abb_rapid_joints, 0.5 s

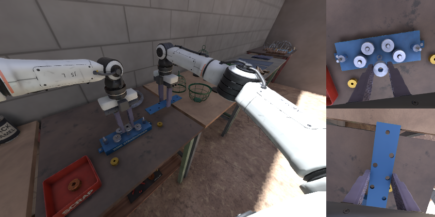R joints 95 17 -85 43 88 -98 -85, 627 -205 959, 0 0 -100, -94 -35 0, 50. L joints 109 5 -111 68 -65 80 77, 524 12 940, 0 0 -100, 36 -93 0, 33. Torso joints 325. Base. Camera 152 -29 1307, 75 -26 -61, -33 -94 0
T_ROB_R: MoveAbsJ [94.9,17.4,-84.7,43.0,88.2,-98.3,-84.9], vmax, fine, tool0;
T_ROB_R: g_MoveTo 50.0;
T_ROB_L: MoveAbsJ [108.7,5.4,-111.1,67.7,-64.8,80.2,77.4], vmax, fine, tool0;
T_ROB_L: g_MoveTo 33.2;
Set_torso [324.6];
Set_base [0.0,0.0,0.0];

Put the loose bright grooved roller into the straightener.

T_ROB_R: MoveAbsJ [95.1,17.5,-84.6,43.2,88.2,-98.4,-84.8], vmax, fine, tool0;
T_ROB_R: g_MoveTo 40.4;
T_ROB_L: MoveAbsJ [107.1,5.3,-111.9,65.7,-65.9,79.4,75.6], vmax, fine, tool0;
T_ROB_L: g_MoveTo 23.8;
Set_base [0.1,0.0,0.0];
